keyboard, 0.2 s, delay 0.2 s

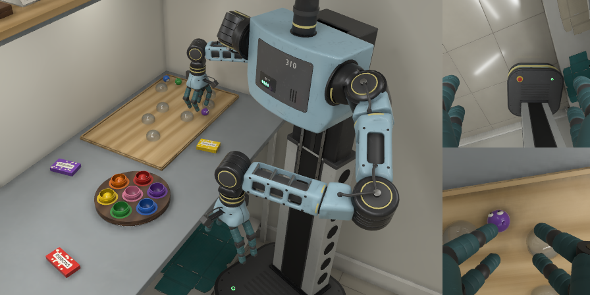R -71 988 1618, 0 100 0, -60 0 -80, 36, tips 18 -26 131, 19 26 131, -19 26 131, -19 -26 131. L 39 916 857, 0 100 0, -64 0 77, 112, tips 19 66 131, 19 -66 131, -19 -66 131, -19 66 131. Base. Camera 1051, 1 59 80, 100 -2 0

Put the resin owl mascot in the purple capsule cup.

-
